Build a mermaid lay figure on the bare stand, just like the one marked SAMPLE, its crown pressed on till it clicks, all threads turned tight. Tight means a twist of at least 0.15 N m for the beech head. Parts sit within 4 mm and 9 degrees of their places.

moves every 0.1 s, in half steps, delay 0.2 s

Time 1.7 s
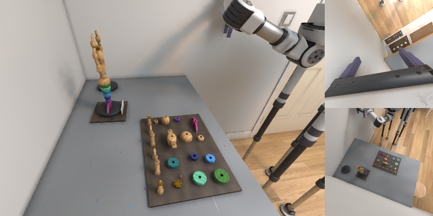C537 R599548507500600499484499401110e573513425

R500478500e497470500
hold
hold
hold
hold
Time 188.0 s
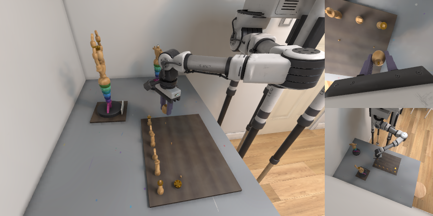C537 R507602388499600500445500583033e584533343

R481424582501520499500e436468514
R483424580500520500500e433464520
R484422579500522500500e434460524
R486424580500522500500e433460528
R487428585501518499500e431460533
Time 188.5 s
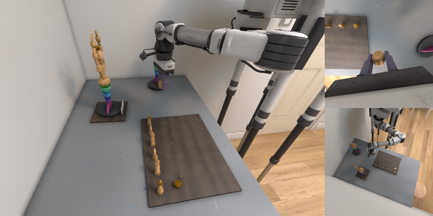C537 R502582409500600499462500593033e567523348

R488432589501516499500e428460538
R490438593500514500500e426464544
R492444596500512500500
R492448599500510500500
R492452602501508499500
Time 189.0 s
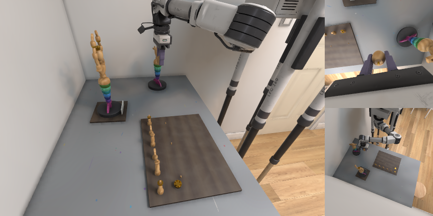C537 R499564433500600499476501597033e548512359

R494454603501506499500
R495458602501506501500
R495462593501506501500
R495468582e446492565
R496478556e455514546
